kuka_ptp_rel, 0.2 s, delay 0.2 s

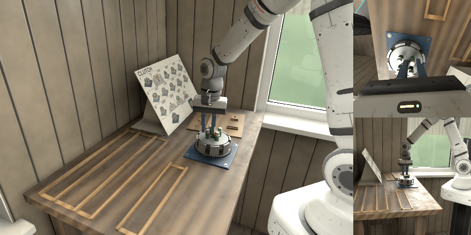R joints 75 20 118 0 42 -131, 178 -431 104, 0 0 -100, 84 -55 0, 21. Torso joints 504. Base. Camera 540 220 507, -31 -84 -44, -94 34 1

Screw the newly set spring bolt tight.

PTP_REL {A1 0.00, A2 0.01, A3 -0.01, A4 0.00, A5 0.01, A6 -0.14}
GRIP(1.1)
